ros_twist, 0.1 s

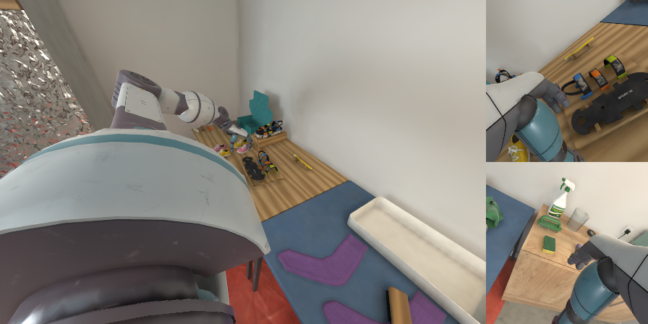R 491 -591 330, 0 0 -100, 100 0 0, 119, tips 21 -14 152, 30 130 154, 6 130 155. L 321 953 120, 0 0 -100, -100 -8 0, 88, tips 21 -3 153, 33 -112 155, 9 -112 155. Base. Head 77 37. Camera 136 84 677, 18 78 -60, 97 -22 0

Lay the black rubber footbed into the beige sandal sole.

right_twist: {linear: {x: 0.000, y: 0.000, z: 0.000}, angular: {x: 0.00, y: 0.00, z: 0.00}}
right_gripper: {position: 0.119}
right_thumb: {thumb_x: 0.000, thumb_y: 0.000, thumb_z: 0.000}
right_index: {index_x: 0.000, index_y: 0.000, index_z: 0.000}
right_middle: {middle_x: 0.000, middle_y: 0.000, middle_z: 0.000}
left_twist: {linear: {x: 0.088, y: -0.141, z: -0.078}, angular: {x: 0.00, y: 0.00, z: 0.00}}
left_gripper: {position: 0.088}
left_thumb: {thumb_x: 0.000, thumb_y: 0.000, thumb_z: 0.000}
left_index: {index_x: 0.000, index_y: 0.000, index_z: 0.000}
left_middle: {middle_x: 0.000, middle_y: 0.000, middle_z: 0.000}
cmd_vel: {linear: {x: 0.000, y: 0.000}, angular: {z: 0.00}}
head: {pan: 0.00, tilt: 0.00}
